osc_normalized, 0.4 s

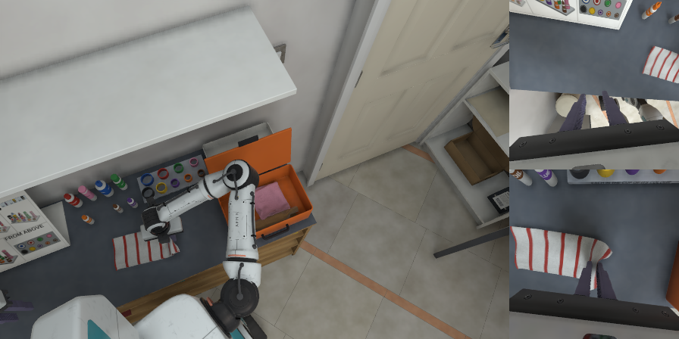R 395 -174 47, 2 3 -100, -43 -90 -4, 12. L 456 287 192, -4 -8 -100, -5 -100 8, 40. Base. Camera -13 -242 1281, 31 -26 -91, -65 -76 -1

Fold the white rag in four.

[0.007, 0.021, 0.036, 0.000, 0.000, 0.000, 0.87, 0.000, 0.000, 0.000, 0.000, 0.000, 0.000, 0.38, 0.000, 0.000, 0.000]
